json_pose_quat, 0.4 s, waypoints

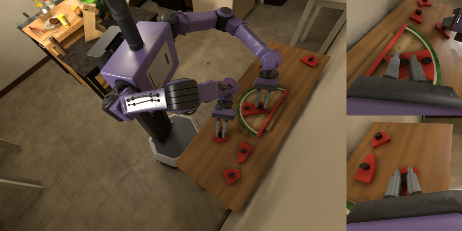R 439 -137 32, 9 -80 -59, -99 -11 0, 17. L 574 57 43, 6 -83 -56, -100 -7 0, 25. Base. Camera 508 -454 773, -37 39 -84, 90 39 -21
{"right": {"position": [0.439, -0.137, 0.032], "rotation": [0.300, 0.665, -0.596, 0.336], "gripper": 0.017}, "left": {"position": [0.574, 0.057, 0.043], "rotation": [0.320, 0.646, -0.603, 0.342], "gripper": 0.025}, "base": [0.000, 0.000, 0.000]}

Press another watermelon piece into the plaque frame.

{"right": {"position": [0.450, -0.127, 0.056], "rotation": [0.243, 0.750, -0.485, 0.379], "gripper": 0.000}, "left": {"position": [0.575, 0.056, 0.026], "gripper": 0.000}}
